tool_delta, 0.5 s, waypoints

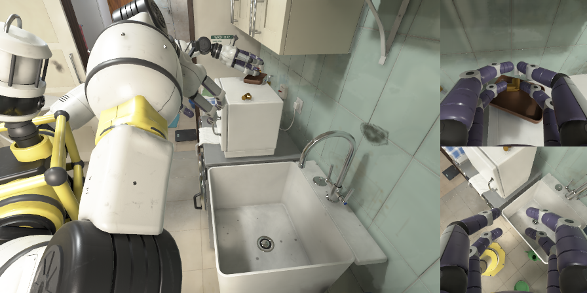R -59 320 695, 32 81 49, 83 0 -56, 61, tips 29 -43 235, 29 44 235, -29 44 234, -29 -44 235. L 224 339 1332, 94 32 -7, -7 0 -100, 6, tips 29 19 231, 29 -12 229, -29 -28 234, -29 29 235. Camera 1059, 0 57 82, 100 0 0

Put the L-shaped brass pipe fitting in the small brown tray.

R500500500500500500501t500500500i500501500m500500500r500499500 L494501508500500500499t500500499i500500500m500516494r500484494
